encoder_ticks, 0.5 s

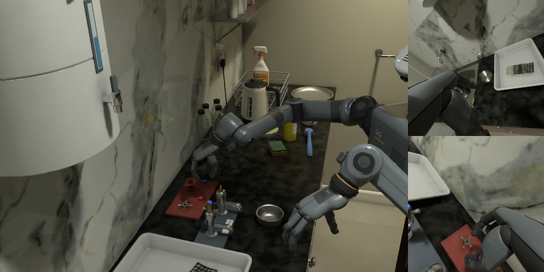R joints 49 64 -45 99 49 -72 54, 676 -288 1032, -1 0 -100, 99 -16 0, 22, tips 17 20 123, 26 73 125, 6 44 74, -13 41 66. L joints 32 75 1 126 71 -97 43, 523 307 1208, 0 0 -100, -100 0 0, 96, tips 17 13 122, 29 -106 123, 6 -107 125, -18 -107 121. Torso joints 685. Base. Camera 890 1052 1895, -14 -88 -46, -98 19 -5
2608,2773,1539,3177,2608,1231,2657,22,17,20,123,26,73,125,6,44,74,-13,41,66,2411,2896,2057,3483,2861,950,2536,96,17,13,122,29,-106,123,6,-107,125,-18,-107,121,685,0,0,2048

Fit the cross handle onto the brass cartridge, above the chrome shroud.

2649,2665,1511,2858,2774,1443,2215,21,17,20,124,26,72,125,6,44,74,-13,40,67,2411,2896,2058,3483,2862,950,2536,96,17,13,122,29,-106,123,6,-107,125,-18,-107,121,685,0,0,2048
